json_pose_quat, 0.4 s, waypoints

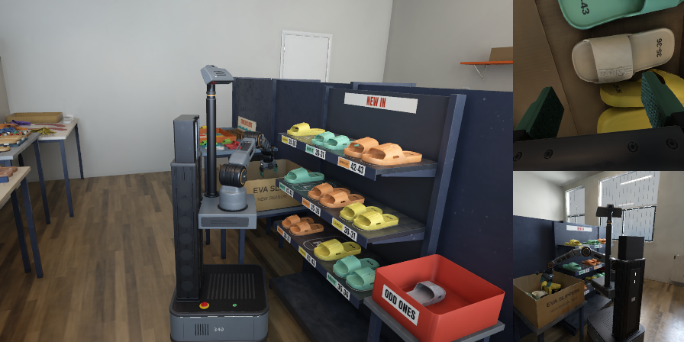R 299 619 728, 11 31 -94, 92 33 22, 92. Base. Camera 86 -1603 1375, 5 96 -27, 100 -5 3
{"arm": {"position": [0.299, 0.619, 0.728], "rotation": [0.044, -0.555, -0.814, -0.163], "gripper": 0.092}, "base": [0.000, 0.000, 0.000]}

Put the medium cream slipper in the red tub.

{"arm": {"position": [0.335, 0.624, 0.655], "rotation": [0.047, -0.555, -0.814, -0.165]}}
